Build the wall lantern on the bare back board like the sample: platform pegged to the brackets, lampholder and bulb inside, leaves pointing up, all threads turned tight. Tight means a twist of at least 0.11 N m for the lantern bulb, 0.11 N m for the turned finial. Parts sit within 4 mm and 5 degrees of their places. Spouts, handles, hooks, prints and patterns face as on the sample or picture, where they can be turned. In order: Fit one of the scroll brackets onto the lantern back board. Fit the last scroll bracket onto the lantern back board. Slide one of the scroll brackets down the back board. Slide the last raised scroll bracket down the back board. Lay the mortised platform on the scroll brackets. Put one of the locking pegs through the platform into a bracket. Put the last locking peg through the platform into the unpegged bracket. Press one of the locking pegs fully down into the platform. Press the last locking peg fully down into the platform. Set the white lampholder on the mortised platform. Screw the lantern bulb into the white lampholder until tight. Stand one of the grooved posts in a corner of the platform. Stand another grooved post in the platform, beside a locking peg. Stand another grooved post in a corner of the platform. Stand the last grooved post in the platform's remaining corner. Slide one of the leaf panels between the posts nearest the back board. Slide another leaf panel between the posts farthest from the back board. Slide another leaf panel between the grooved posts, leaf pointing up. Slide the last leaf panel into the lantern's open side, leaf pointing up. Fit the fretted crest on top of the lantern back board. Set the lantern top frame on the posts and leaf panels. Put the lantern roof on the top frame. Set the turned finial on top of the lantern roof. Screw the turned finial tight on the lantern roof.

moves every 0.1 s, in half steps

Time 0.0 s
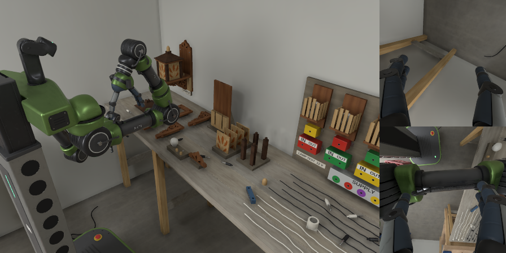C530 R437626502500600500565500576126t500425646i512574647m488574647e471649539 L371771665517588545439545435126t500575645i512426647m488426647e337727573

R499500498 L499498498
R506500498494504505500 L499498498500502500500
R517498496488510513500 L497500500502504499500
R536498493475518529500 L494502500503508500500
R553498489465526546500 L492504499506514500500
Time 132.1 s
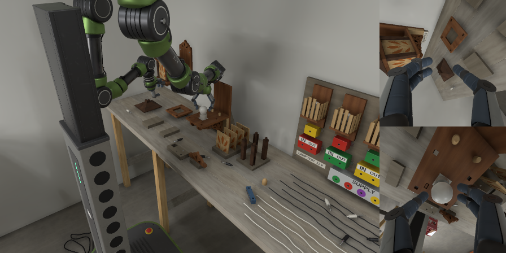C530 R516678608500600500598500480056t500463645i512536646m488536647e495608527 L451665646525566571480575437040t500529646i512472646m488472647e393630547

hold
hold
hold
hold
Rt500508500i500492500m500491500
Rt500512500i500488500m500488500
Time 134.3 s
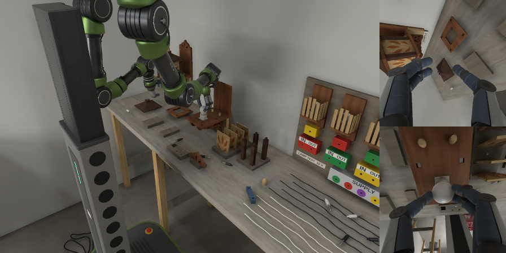C530 R516678608500600499552499415034t500474644i512525646m488525646e490617517 L451665646525566571480575437040t500529646i512472646m488472647e393630547

R497498497503632500500
R499498498503608500500
R499500498504576499500
R499500498
hold
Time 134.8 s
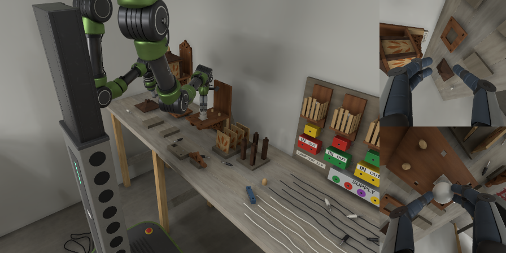C530 R516677608500600500496500400033t500474644i512524645m488525646e484622510 L451665646525566571480575437040t500529646i512472646m488472647e393630547

hold
R499500496500504500500
hold
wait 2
R500502497500494500500
R500504497500488500500
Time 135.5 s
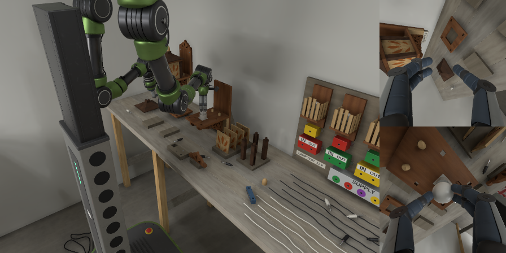C530 R516677608500600500495500400033t500474644i512524645m488525646e483622510 L451665646525566571480575437040t500529646i512472646m488472647e393630547

R500506497500484500500
R499506496500482500500
hold
R500506497
R500506497500496500500
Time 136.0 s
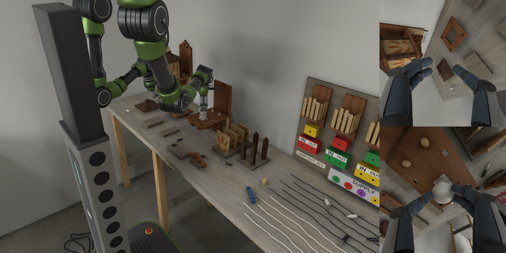C530 R516678608500600500504500400033t500474644i512524645m488525646e484622510 L451665646525566571480575437040t500529646i512472646m488472647e393630547

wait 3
R500502497t500505499i500496499m500495499
R500500497t500501500i500500501m500499500
Rt500498500i500501500m500502500
Rt500497500i500503500m500503500
R499500498t500496500i500504500m500504500
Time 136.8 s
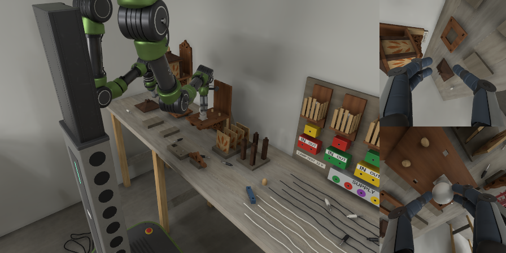C530 R516678608500600500505500400039t500471644i512526646m488527646e484622510 L451665646525566571480575437040t500529646i512472646m488472647e393630547

Rt500493500i500508500m500507500
Rt500493501i500507501
Rt500495501i500506501m500505501
hold
Rm500502500
R500494497
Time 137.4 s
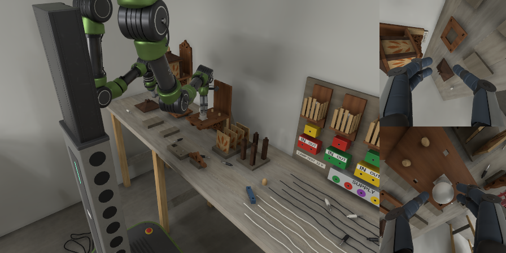C530 R516678608500600500505500400053t500464645i512534647m488535647e484622510 L451665646525566571480575437040t500529646i512472646m488472647e393630547

R500476497
R502456496 L500496497
R505446490503494495500
R514446480507486489500
R533460459513474481500
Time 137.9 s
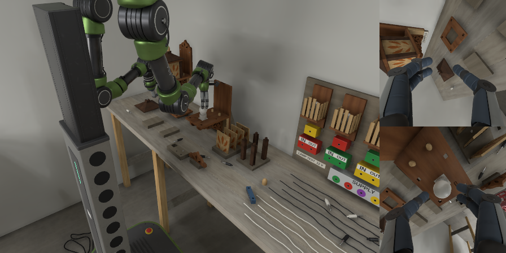C530 R517670607503600502509502400053t500464645i512534647m488535646e484622509 L451665646525566571480575437040t500529646i512472646m488472647e393630547

R554474438518464472500
R573488419523458462500
R582496409526456457500
R584502407528458453500
R581506410528462447500
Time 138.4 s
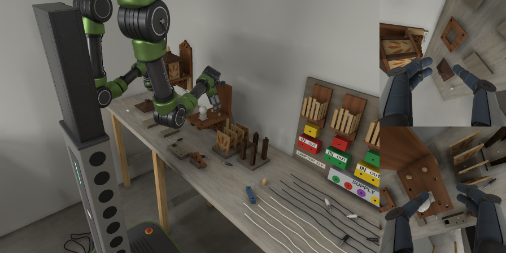C530 R532668593524595521537511408053t500464645i512534647m488535646e481628493 L451665646525566571480575437040t500529646i512472646m488472647e393630547

R572510415527468445500
R566512420526472441500
R558518424523478441500
R553524426522482442500
R546534431518486445500
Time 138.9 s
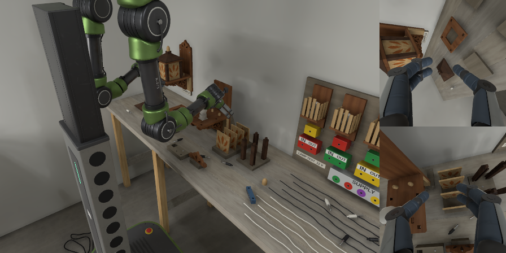C530 R545671579551575542556509417054t500464645i512534647m488535646e471631476 L451665646525566571480575437040t500529646i512472646m488472647e393630547

R540538436515490450500
R531538447510494460500
R523532456507498471500
R513522473
hold
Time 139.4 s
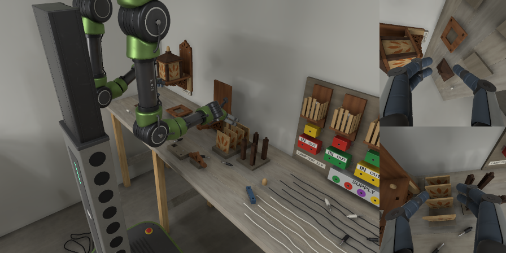C530 R550677570564560548560501420054t500464645i512534647m488535646e465631469 L451665646525566571480575437040t500529646i512472646m488472647e393630547

hold
hold
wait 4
L499500496
R497498500
hold
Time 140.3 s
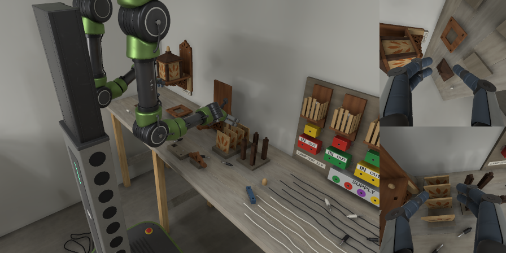C530 R551678570565559548559501420054t500464645i512534647m488535646e465631468 L451665646525566571480575437040t500529646i512472646m488472647e393630547

hold
L499498498
hold
R499500498
B500499500
B500491500
B500476500
B500461500
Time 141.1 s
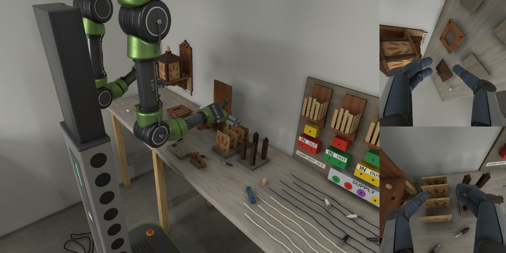C530 R553677567565559548559500420054t500464645i512534647m488535646e467631465 L453666643525566571480575437040t500529646i512472646m488472647e395630544

B500452500
B500452500
B500459500
B500475500
hold
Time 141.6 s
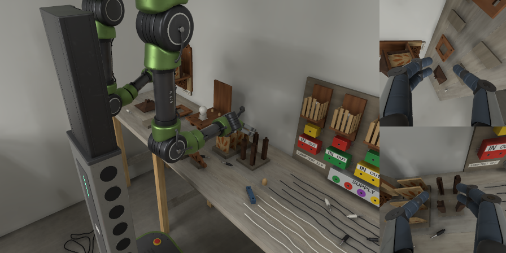C530 R567678547564559549559502420054t500464645i512534647m488535646e480631448 L468664623524565572479576438040t500529646i512472646m488472647e408630527

hold
hold
hold
hold
hold
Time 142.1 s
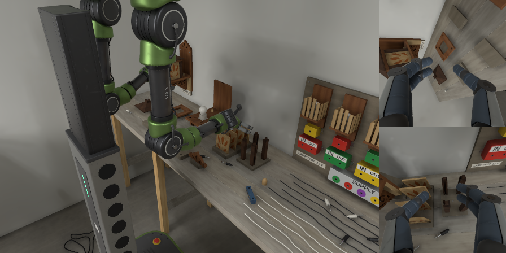C530 R564678552565559548559500420054t500464645i512534647m488535646e479631449 L465665628525566571480575437040t500529646i512472646m488472647e408630528

hold
hold
hold
hold
hold
